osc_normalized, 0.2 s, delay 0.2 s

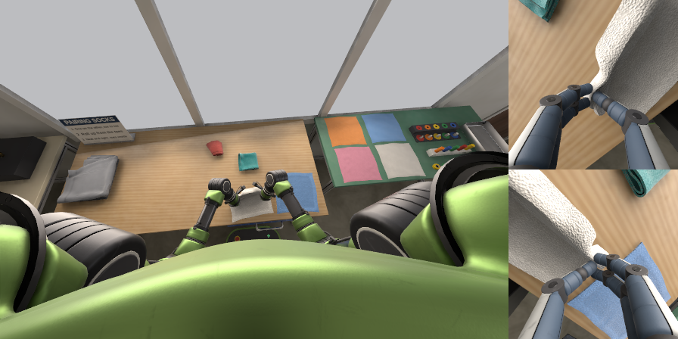R 359 -91 890, 29 -1 -96, 80 -55 25, 0, tips 0 -3 145, 12 9 147, -12 2 145. L 345 84 890, 29 0 -96, -80 -54 -24, 1, tips 0 8 146, 12 -9 148, -12 -10 147. Base. Head -5 66. Camera 91 -5 1821, 41 -4 -91, -9 -100 0

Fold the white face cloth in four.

[-0.093, -0.003, -0.062, 0.011, -0.109, 0.000, 1.00, 0.000, 0.000, 0.000, 0.000, 0.000, 0.000, 0.000, 0.000, 0.000, -0.093, -0.010, -0.065, 0.004, -0.102, -0.001, 1.00, 0.000, 0.000, 0.000, 0.000, 0.000, 0.000, 0.000, 0.000, 0.000, 0.000, 0.000, 0.000, 0.000, 0.000]
